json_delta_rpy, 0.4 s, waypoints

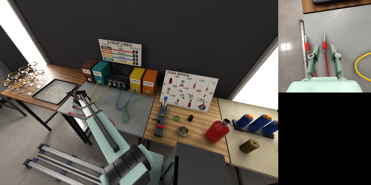R 696 -370 49, 58 -7 -81, -11 -99 0, 33. Base. Head -73 45. Camera -21 92 857, 21 -68 -71, -96 -29 0

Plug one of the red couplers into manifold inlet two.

{"arm": {"position": {"x": 10.6, "y": -0.5, "z": -28.7}, "rotation": {"roll": 0.0, "pitch": 0.0, "yaw": 0.6}}, "head": {"pan": 0.1, "tilt": -0.1}}
